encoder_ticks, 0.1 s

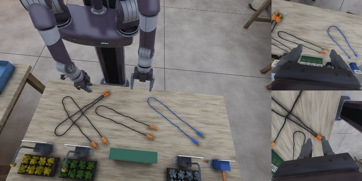R joints -23 9 81 70 42 22 -119, 333 -12 121, -5 25 -97, -98 -21 0, 34. L joints 30 -3 66 110 -44 -14 14, 326 297 183, 34 0 -94, 0 100 0, 94. Torso joints 886. Base. Camera 710 277 891, -45 -1 -89, -11 99 4
1786,2154,2967,2849,2531,2295,694,34,2387,2017,2800,3296,1550,1884,2212,94,886,0,0,2048

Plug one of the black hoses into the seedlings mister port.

1765,2257,2938,2734,2460,2378,580,34,2387,2018,2799,3296,1549,1884,2212,94,886,0,0,2048
